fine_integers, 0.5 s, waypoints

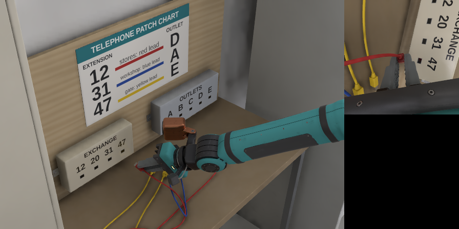R 666 423 75, 71 53 -47, 21 47 86, 12. Camera -180 904 955, 67 -46 -58, -57 -82 0
66627,42299,7532,7589,21546,11436,1190

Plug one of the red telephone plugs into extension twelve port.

66606,50991,8456,7041,19142,16471,0
